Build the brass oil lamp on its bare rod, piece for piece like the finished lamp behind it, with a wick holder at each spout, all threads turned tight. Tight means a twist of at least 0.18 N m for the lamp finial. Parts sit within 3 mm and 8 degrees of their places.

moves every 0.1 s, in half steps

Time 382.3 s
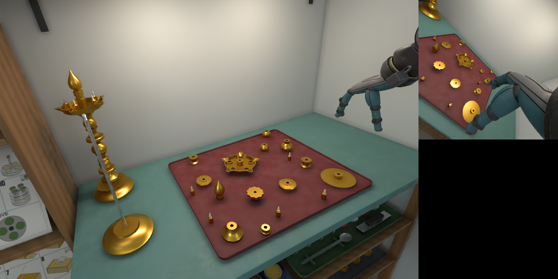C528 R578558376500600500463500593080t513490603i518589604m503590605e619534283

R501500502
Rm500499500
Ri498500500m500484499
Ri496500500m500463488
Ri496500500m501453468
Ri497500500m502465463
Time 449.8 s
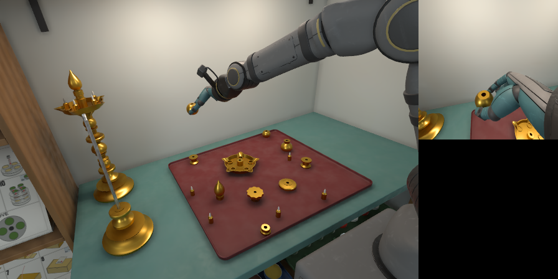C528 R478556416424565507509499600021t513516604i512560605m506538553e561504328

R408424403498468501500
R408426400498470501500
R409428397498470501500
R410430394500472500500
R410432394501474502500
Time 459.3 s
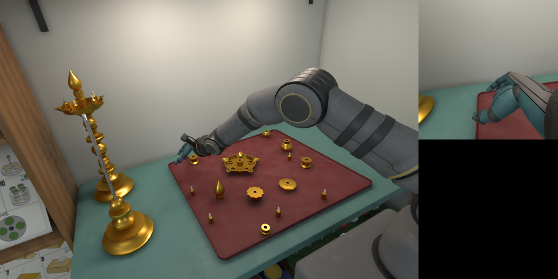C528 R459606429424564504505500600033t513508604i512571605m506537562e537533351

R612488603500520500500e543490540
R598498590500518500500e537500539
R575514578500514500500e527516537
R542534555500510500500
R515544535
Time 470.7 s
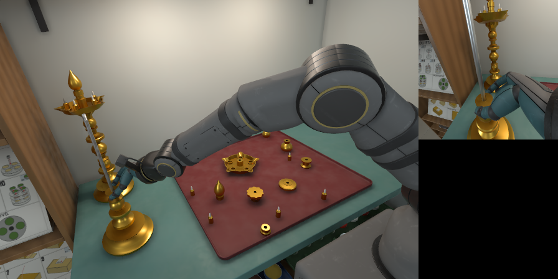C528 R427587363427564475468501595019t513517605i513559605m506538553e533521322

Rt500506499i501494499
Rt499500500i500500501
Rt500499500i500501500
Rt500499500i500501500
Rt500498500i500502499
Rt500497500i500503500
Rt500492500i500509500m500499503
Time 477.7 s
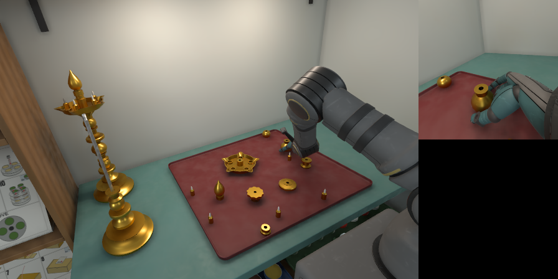C528 R565622456458564564584500555038t513504605i513573605m505536562e545536361

Ri500495500
Rt500504500i500495500
Rt500503500i500495500
Rt500503500i500495500
Rt500499500i500495500
Ri500498500
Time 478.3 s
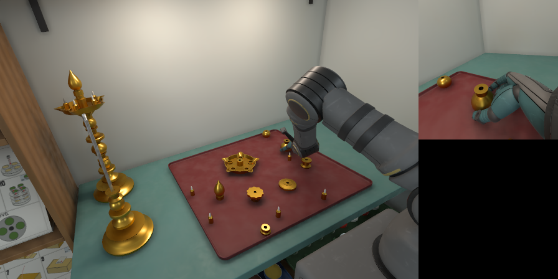C528 R565622456458564564584500555031t513508605i513566605m505536562e545536361

Rt500505500i501495500
Rt500511499i501490498m500500498
R500496500t500516498i501486497m500500497
R498474501
R496444500t501515498i502485497m500500497
R482412496502498499500m500500497
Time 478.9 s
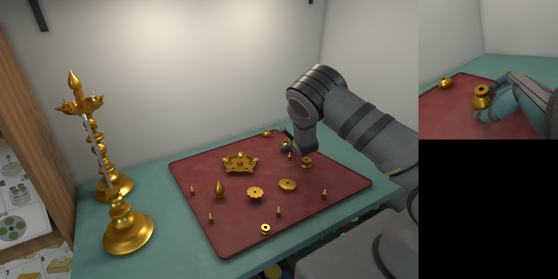C528 R565619456458565564584500555027t512510604i512564605m505536559e545534360

R462394489500494500500
R433390482500486500500m500500497
R410392477500478500500
R392398473500472500500
R383402471500468500500t503515498m500500498
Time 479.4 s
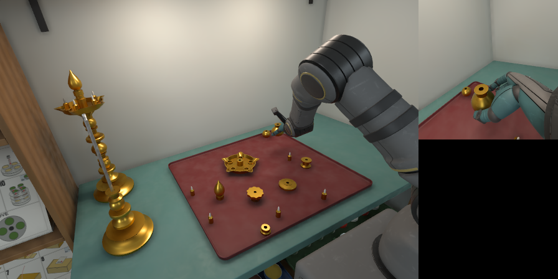C528 R552600453453565560578500562027t512510604i513564605m505537555e546520348

R383402471501468502500
R382402472501466502500
R382402472501466502500i501485497m500501499
R382402472500466500500
R381402470500466500500
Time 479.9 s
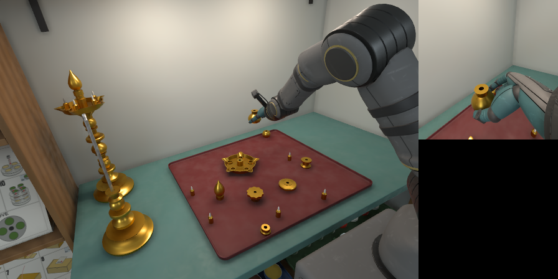C528 R529581447441564548563500578028t513510604i513564605m505537553e550511337

R381402470500466500500
R381404467500466500500
R382404464500466500500
R383406457501466502500
R383408450501466502500
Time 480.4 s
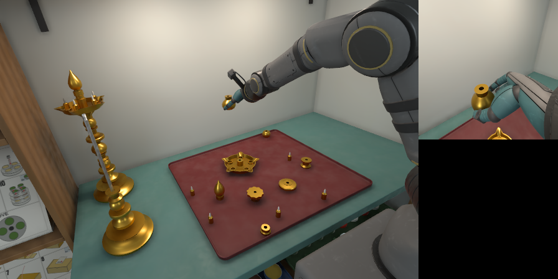C528 R505563440432565534544500590028t513510604i512564605m505538553e554507332

R386414442501466502500
R388418434500468500500e518488490
R390422424500468500500e515490490
R393426417500466500500e512492489
R396432407498466501500e510492485
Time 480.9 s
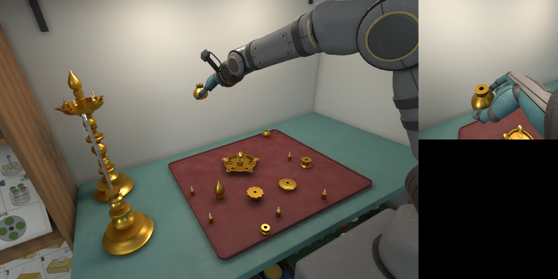C528 R483548427426565519524499597028t513510604i512564605m505538553e557505330

R399438400498466501500
R404444393499466503500
R409448388501466502500
R412454382501466502500
R416458377500466500500
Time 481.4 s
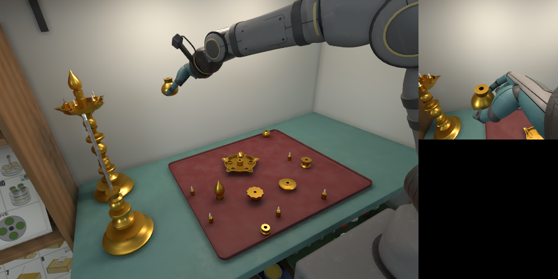C528 R464537407423564502502499600028t513510604i512564605m505538553e558504326

R417460374500466500500
R420460375500466500500
R418460376500466500500
R419462378498468501500
R419468387498472501500
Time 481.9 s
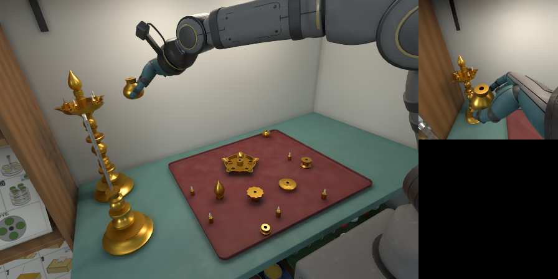C528 R447530382425565485479499598028t513510604i512564605m505538553e556504324

R420476400498476501500
R419486419500482500500
R419494435
R430504452501494502500
R445514466
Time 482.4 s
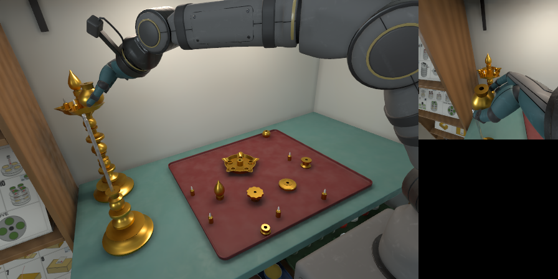C528 R431528366428565476468500595028t513510604i512564605m505538553e547509323

R469512481
hold
R496500497
R500498500
hold
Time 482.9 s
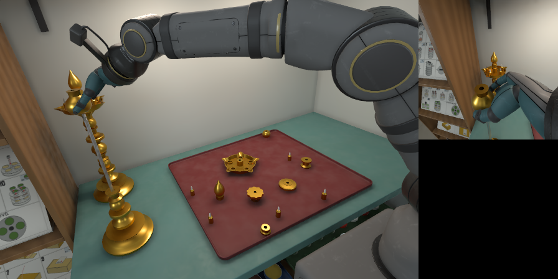C528 R426530363427564476468499595028t513510604i512564605m505538553e544511322

hold
hold
R505500502
R505502502
R505502502
R505504502
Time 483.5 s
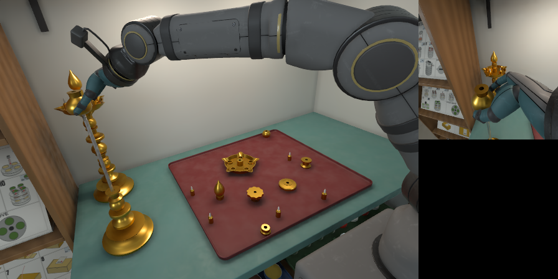C528 R427530363427564476468499595028t513510604i512564605m505538553e544511322

R503506501
R503508501
R503510501
R504512503
R503512501
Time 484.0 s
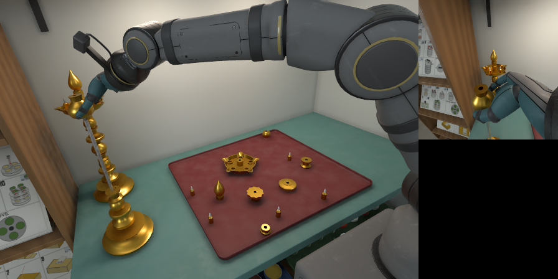C528 R427532363427564476468499595028t513510604i512564605m505538553e544511322

R503514501
R503514501
R503514501
hold
hold
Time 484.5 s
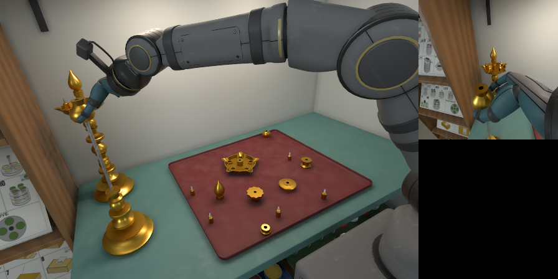C528 R427535363427564476468499595028t514510604i513564605m505538553e544511322

R501498502
hold
Rt499514498
hold
hold
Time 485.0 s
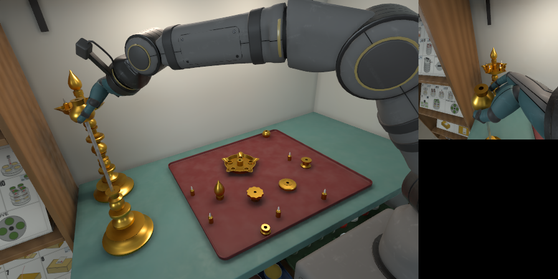C528 R427534363427564476468499595028t513510604i513564605m505538553e544511322

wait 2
R501498502
R500498500
R500500500
R502500499
R504500500t502515498
R504502503
hold
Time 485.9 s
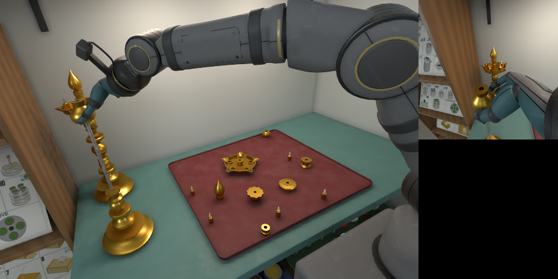C528 R427535363427564476468499595028t512510604i512564605m505538553e544511322

R500498504
R499498503
hold
R500500500
R503502501
hold
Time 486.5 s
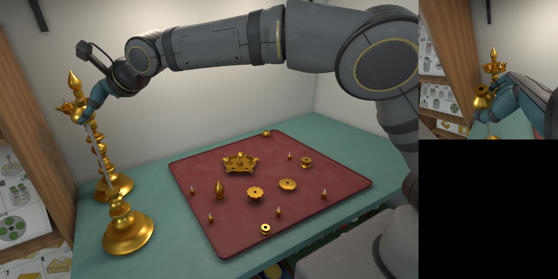C528 R427535363427564476468499595028t512510604i512564605m505538553e544511322

hold
hold
hold
R503524501
R503554501
R503590501
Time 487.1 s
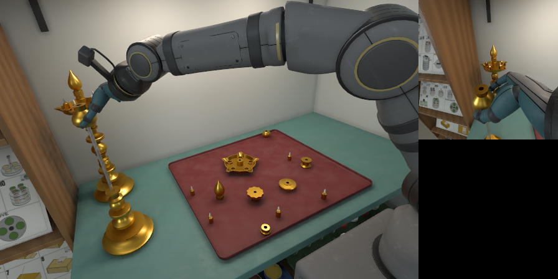C528 R427538363427564476468499595028t512510604i512564605m505538553e544511322

R503612501
R503626501
R503632501
R503634501
R503632501
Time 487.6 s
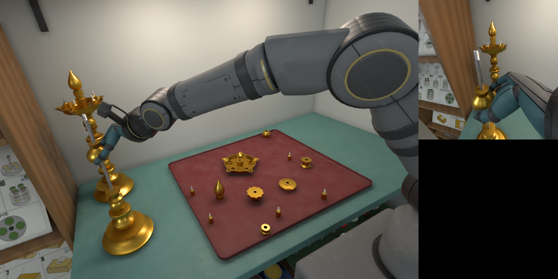C528 R427559363427564476468499595028t512510604i512564605m505538553e541513321

R503616501
R503596501t503515498
R503570501
R503550501
R503530501
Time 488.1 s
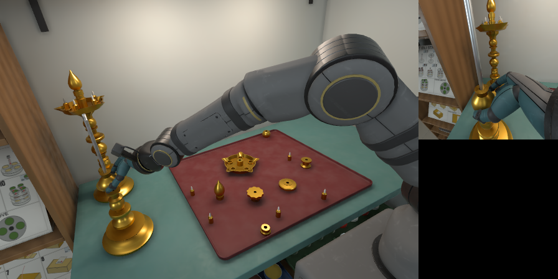C528 R427580363427564476468499595028t513510604i512564605m505538553e535518321

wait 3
Rt501511499i501489498
Rt500504500i500496500
Rt500499500i500501500
Rt500499500i500501500
R501500502t500498500i500501500
Rt500498500i500502500
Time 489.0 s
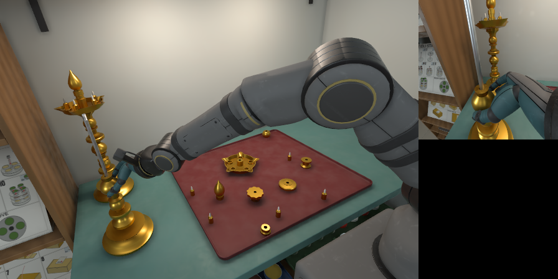C528 R427582363427564476468499595031t513508604i512567605m505538553e535519321

Rt500495500i500507500m500500501
Rt500490500i500512500m500499505
Rt500490500i501512500m500500505
Rt500494500m500500505
Rm500500505
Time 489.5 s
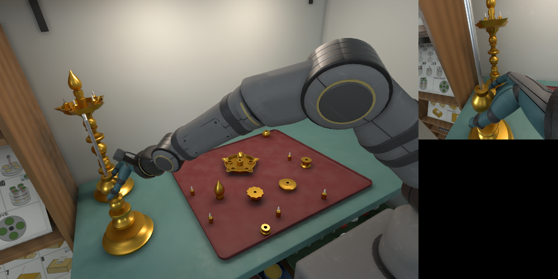C528 R427583363427564476468499595048t513497604i513580605m505537559e534519321

Ri500501500
Rm500500503
hold
R504496503
R516478505m500500502
R532454512
R545424519
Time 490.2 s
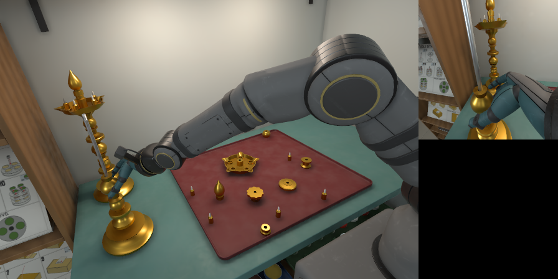C528 R428580364427564476468499595049t513497604i513581605m505537563e536517321

R548400524m500500499
R538378523499498498500
R530362525
R526354536
R532360551498496501500
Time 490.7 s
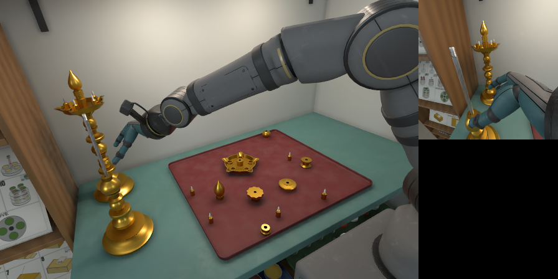C528 R435558368428565475467500595049t513497604i513581605m505537562e548509325

R547382577
R561412599
R575440616500496500500
R581462627
R588476630500496500500
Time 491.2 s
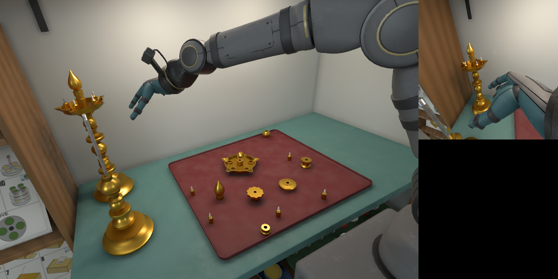C528 R447541386428564474466500594049t513497604i513581605m505537562e558506333

R592484630500496500500
R600494623500496500500
R608506617500496500500
R617520600501496502500
R626534584501496502500
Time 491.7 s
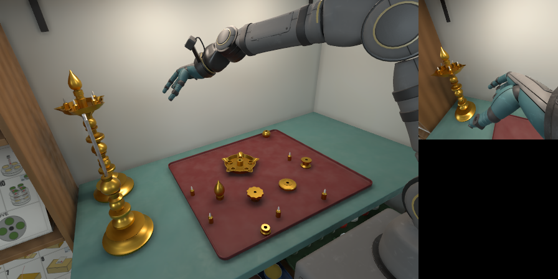C528 R463540407429565472464500593049t513497604i513581605m505537562e566507343

R633550559500494500500
R636562539
R633574518500494500500
R632582503
R629586490500494500500
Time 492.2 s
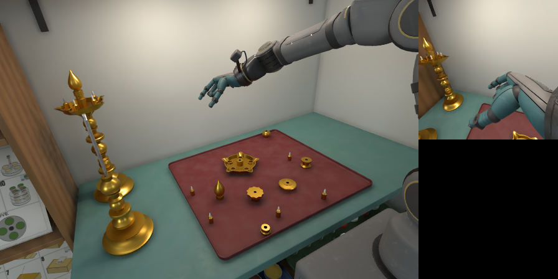C528 R491553416429564470461500592049t513497604i513581605m505537562e577505343

R628590484499494498500
R627590482499494498500
R626592481499492498500
R626590481
R626590481500492500500
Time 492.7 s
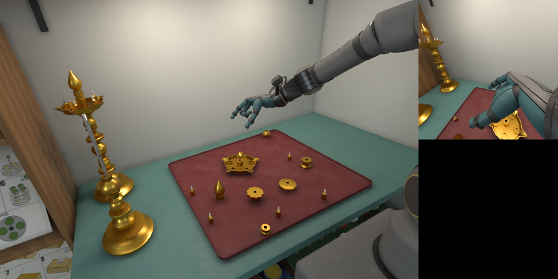C528 R515570412431564467457500590049t513497604i513581605m505537562e584504341

R626590481498492501500
R626590481498492501500
R626592481497492499500
R624594480499490498500
R615598480499490498500
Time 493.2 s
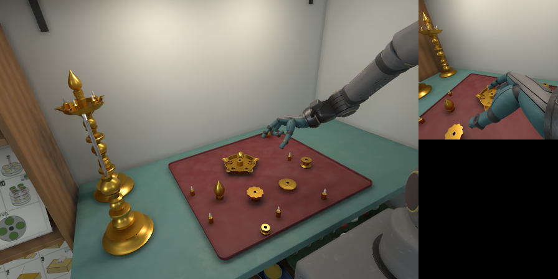C528 R540588408432564464453500588049t513497604i513581605m505537562e592507346

R603606480499490498500e565548551
R576614481
R549616482500494500500
R521606484
R504588486
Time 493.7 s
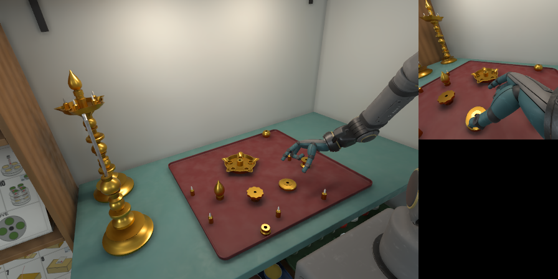C528 R554609404434564460449500586049t513497604i513581605m505537562e604518356

R498558492
hold
hold
hold
hold
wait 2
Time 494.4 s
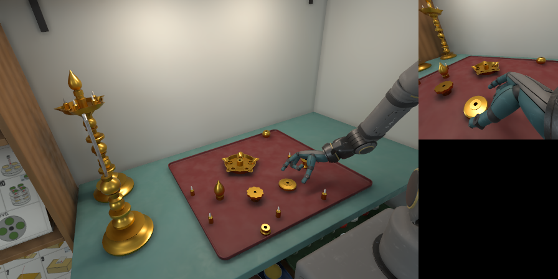C528 R554616403434564460448500586049t513497604i513581605m505537562e606522359

hold
R497498499
hold
hold
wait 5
R490516494t500503500i500497500
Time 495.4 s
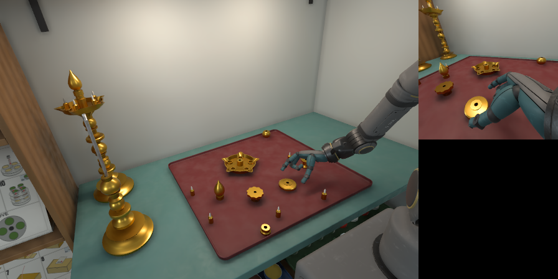C528 R554616403434564460448500586049t513497604i513581605m505537562e606522359

R480532488t500508501i500492501m500500499
R471544484t500503500i500497500m499500500
R471542484t500499500i500502500m500500501
R480530488m500500501
hold
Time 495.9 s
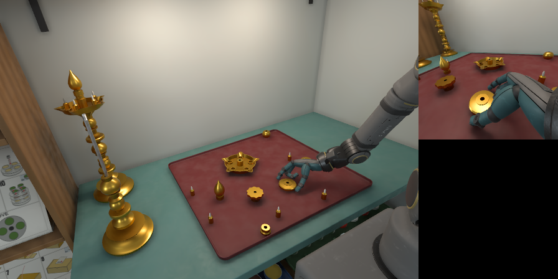C528 R549623401434564460448500586045t513500605i513579606m505537563e607526362

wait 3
Rt500504500i500496500
hold
Rt500504500
Rt500504500i500497500
Ri500496500
Rt500503500
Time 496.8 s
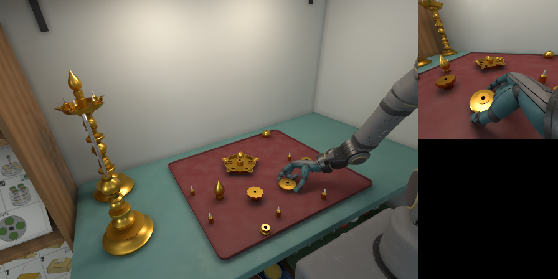C528 R549623400434564460448500586038t513504605i513574606m505537562e607526362

Rt500498500i500496500
Ri500497500
Ri500496500
Rt500503500i500498500
Rt500508500i500494500m500500498
Rt500513500i501489499m500500497
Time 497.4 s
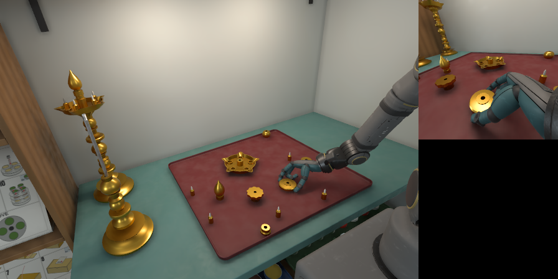C528 R549623400434564460448500586036t513504605i513570606m505537562e607527362

R498486501t500513500i501488499
R496460502t500514499i501487498m500500497
R485428501
R465402503m500500497
R438388504500498500500t502513499
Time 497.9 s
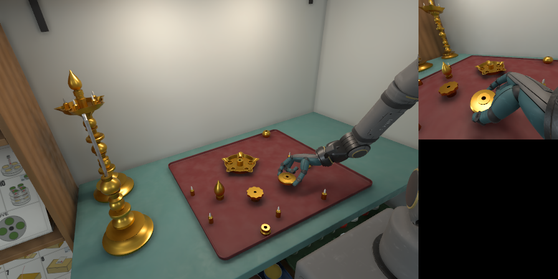C528 R547615401434564461449500586034t512506605i513569605m505537558e604520358

R413386507500496500500
R395390508500494500500i501487499m500500498
R384394509500494500500
R380394509
R380394509501496502500m500500498
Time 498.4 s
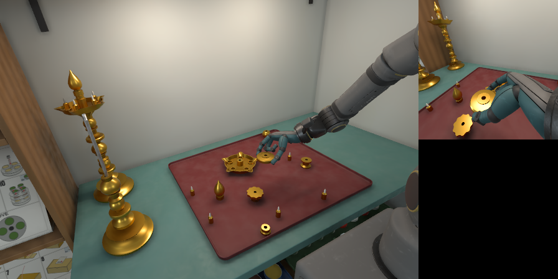C528 R528594402436565459446501584034t513506605i513569605m505537555e592510350

R380394509501496502500
R380394509
R380394509
R380394507500498500500
R381394504
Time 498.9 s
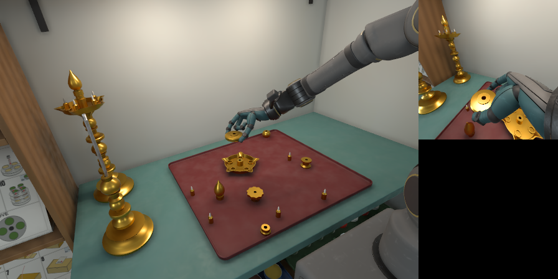C528 R505574404437565457444500583034t513506605i513569605m505537553e583506345

R380396498
R379398487499498503500
R379400475
R380404461
R382408448501500502500
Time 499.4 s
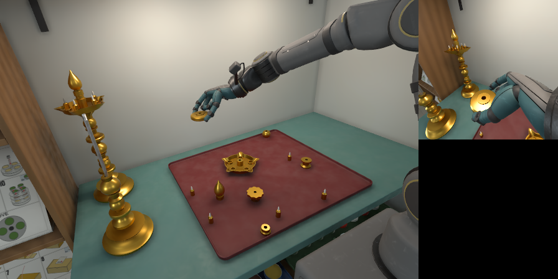C528 R482555402438564456443501582034t513506604i513569605m505537553e575505344

R385412436
R389418422
R393424413
R397428404
R398432401
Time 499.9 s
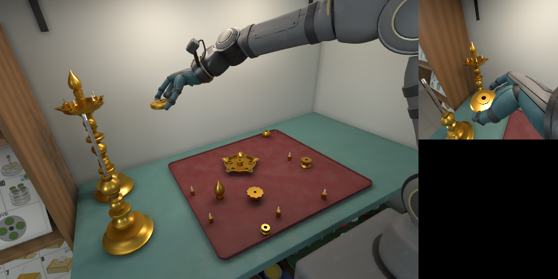C528 R460540387438565456443500582034t513506604i513569605m505537553e567505339

R397432397
R400440402
R403452414
R405468431
R406482445
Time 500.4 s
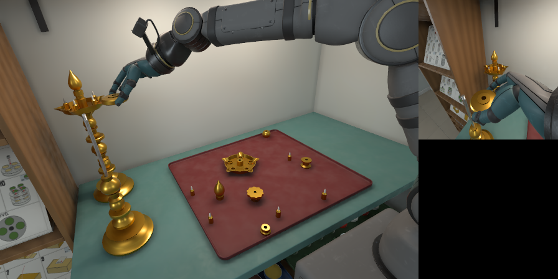C528 R440529370438565456443500582034t513506604i513569605m505537553e557507336

R413496459
R428510469
R453514480
R474510489
R491504496
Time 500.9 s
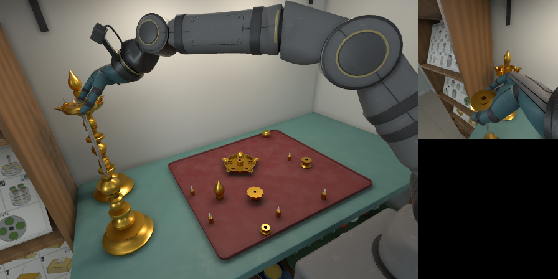C528 R427531363437565456443500582034t513506604i513569605m505537553e546514336

hold
hold
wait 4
R505496504
hold
hold
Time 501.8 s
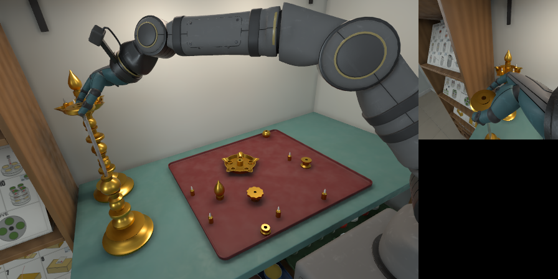C528 R426531363437564456443500582034t513506604i513569605m505537553e545514336

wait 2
R504498500
R504500500
R504502500
R503504501
R503506501
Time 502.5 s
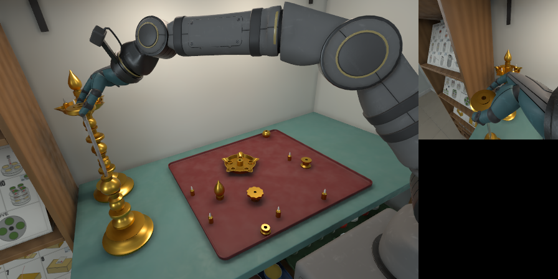C528 R427531363437564456443500582034t513506604i513569605m505537553e546513336

R503508501
R503510501
R504510503
R504512503
R504514503
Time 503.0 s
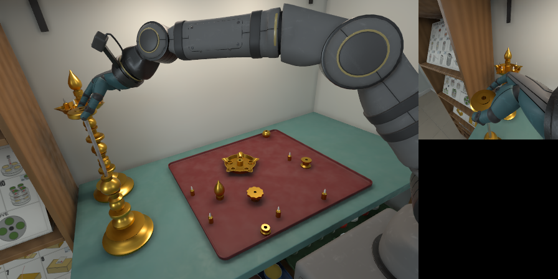C528 R427533363437564456443500582034t513506604i513569605m505537553e546513336

R503514501
R503514501
R503512501
hold
hold
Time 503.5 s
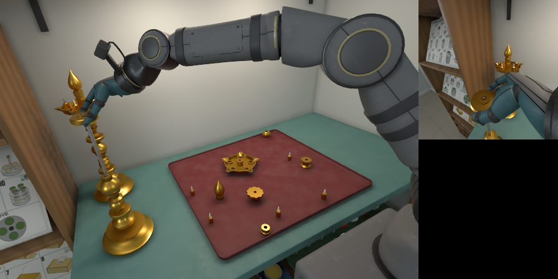C528 R427536363437564456443500582034t513506604i513569605m505537553e546513336

hold
hold
R503524501
R503552501
R503588501
R504610503
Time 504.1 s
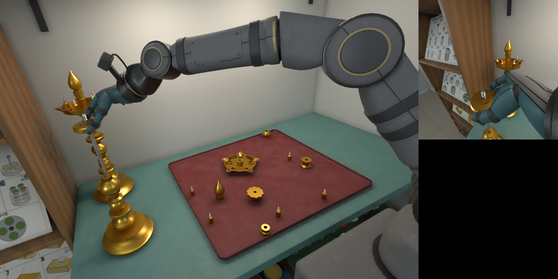C528 R427543363437564456443500582034t513506604i513569605m505537553e547513337

R504624503t503513499m500501499
R503624501
R503612501
R503594501
R503570501t500512499
